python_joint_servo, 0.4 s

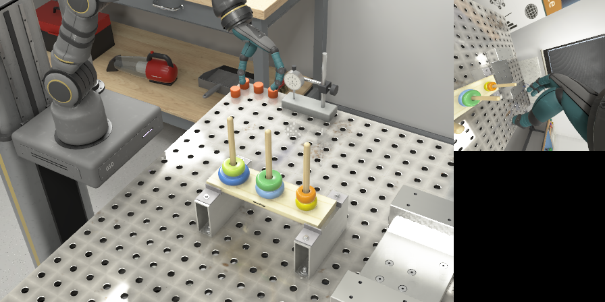R joints -13 16 -4 68 -24 57 -2, 582 24 393, 9 -43 -90, 99 16 2, 56, tips 13 6 105, 18 74 106, 3 74 105. Torso joints 586. Base. Camera 1154 -917 1114, -45 63 -63, 84 53 -6
arm.servo_j([-0.230, 0.278, -0.061, 1.191, -0.416, 1.002, -0.032])
arm.gripper.move(0.056)
arm.move_thumb(0.013, 0.006, 0.105)
arm.move_index(0.018, 0.074, 0.106)
arm.move_middle(0.003, 0.074, 0.105)
torso.move(0.586)
base.move(0.000, 0.000, 0.000)

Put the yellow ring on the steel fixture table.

arm.servo_j([-0.280, 0.577, -0.114, 1.015, -0.649, 0.850, -0.060])
arm.move_thumb(0.013, 0.005, 0.105)
arm.move_index(0.018, 0.073, 0.106)
